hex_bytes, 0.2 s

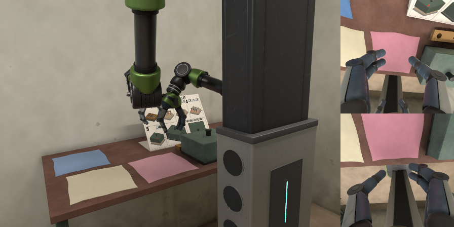R -3 272 1025, 0 100 0, 86 0 52, 48, tips 0 -33 145, 12 32 146, -12 32 146. L -102 271 1191, 0 100 0, 86 0 52, 49, tips 0 34 146, 12 -33 147, -12 -33 147. Base. Camera 474, -1 20 98, 100 4 0

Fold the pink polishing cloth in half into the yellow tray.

7FB8098067F37FD8009CB8008008008008008008008008008008048008008008009AD8008008008008008008008008007EB9247C7
